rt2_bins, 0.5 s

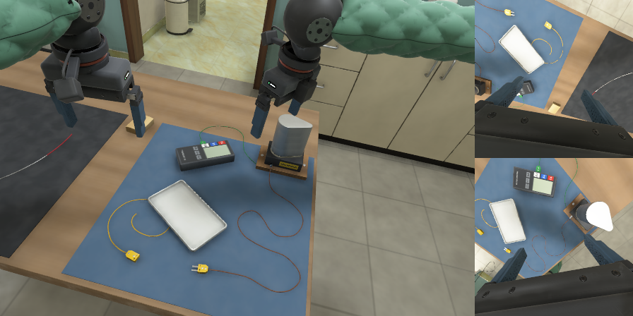R 713 -21 228, 9 3 -100, 40 -91 0, 110. L 748 298 248, 7 -3 -100, 45 89 0, 110. Camera 301 266 592, 63 -33 -70, -36 -93 11

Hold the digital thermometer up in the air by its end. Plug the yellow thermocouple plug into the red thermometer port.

0 77 189 75 134 117 187 182 156 85 90 123 119 60 46
